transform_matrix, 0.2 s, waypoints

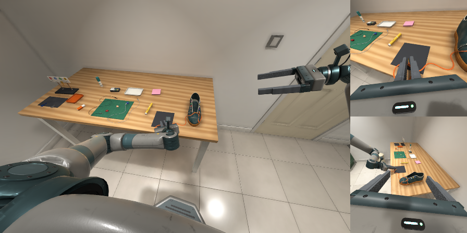R 673 -212 359, 12 90 -42, 99 -15 -5, 128. L 567 238 43, 71 47 -52, 56 -83 0, 12. Camera 131 21 650, 63 19 -75, 29 -96 0
right matrix: 0.108 0.987 0.119 0.673 0.405 -0.153 0.901 -0.212 0.908 -0.049 -0.416 0.359; gripper: 0.128
left matrix: 0.432 0.555 0.711 0.567 0.293 -0.832 0.472 0.238 0.853 0.005 -0.522 0.043; gripper: 0.012

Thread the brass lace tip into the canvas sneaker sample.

right matrix: 0.106 0.987 0.120 0.673 0.405 -0.153 0.901 -0.211 0.908 -0.047 -0.416 0.360
left matrix: 0.419 0.574 0.703 0.567 0.298 -0.819 0.491 0.237 0.858 0.004 -0.514 0.039
